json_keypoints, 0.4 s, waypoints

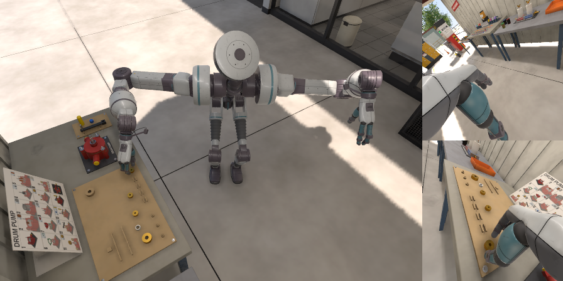R 540 -579 33, 4 -1 -100, 97 -23 4, 22, tips 22 29 153, 22 88 155, 8 54 92. L 508 569 259, 0 0 -100, -100 0 0, 119, tips 21 14 152, 30 -130 154, 6 -130 154. Base. Camera 1401 -158 1230, -66 1 -75, 2 100 0
{"right": {"points": [535.6, -578.0, 152.8, 519.8, -574.6, 32.1, 560.7, -584.1, 33.8], "thumb": [21.5, 28.7, 153.3], "index": [22.1, 87.9, 155.0], "middle": [8.5, 54.4, 92.5]}, "left": {"points": [508.0, 568.5, 378.7, 438.5, 568.5, 258.7, 577.5, 568.5, 258.7], "thumb": [21.4, 13.5, 151.9], "index": [29.9, -129.6, 153.6], "middle": [5.8, -130.1, 154.5]}, "base": [0.0, 0.0, 0.000]}

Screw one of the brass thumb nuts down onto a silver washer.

{"right": {"points": [535.3, -577.8, 142.7, 519.8, -574.4, 21.9, 560.7, -583.9, 23.7], "thumb": [21.6, 29.7, 153.3], "index": [21.8, 87.1, 154.9], "middle": [8.7, 54.4, 92.4]}, "left": {"points": [507.8, 568.5, 378.9, 438.3, 568.5, 258.9, 577.3, 568.5, 258.9]}}
